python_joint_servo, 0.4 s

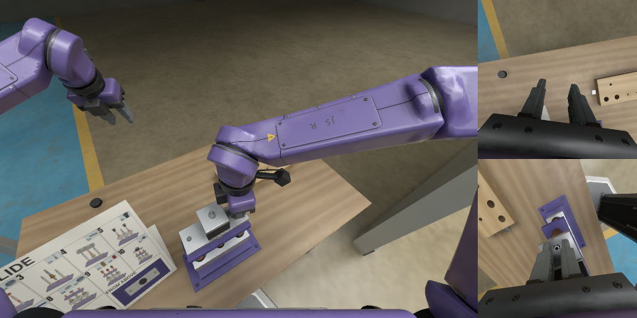R joints 139 17 67 121 108 77 138, 319 3 281, 1 0 -100, -97 -25 0, 17. L joints 134 62 64 100 65 104 12, 546 332 384, 34 6 -94, 17 -99 0, 38. Torso joints 750. Base. Head 0 50. Camera 127 0 702, 64 0 -77, 0 -100 0
right.servo_j([2.419, 0.300, 1.166, 2.110, 1.885, 1.348, 2.417])
right.gripper.move(0.017)
left.servo_j([2.341, 1.077, 1.124, 1.751, 1.130, 1.818, 0.213])
left.gripper.move(0.038)
torso.move(0.750)
base.move(0.000, 0.000, 0.000)
head.move(-0.001, 0.872)

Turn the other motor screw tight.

right.servo_j([2.349, 0.329, 1.218, 2.107, 1.806, 1.409, 1.379])
left.servo_j([2.342, 1.076, 1.124, 1.749, 1.131, 1.819, 0.212])
torso.move(0.749)
base.move(0.000, 0.000, -0.001)
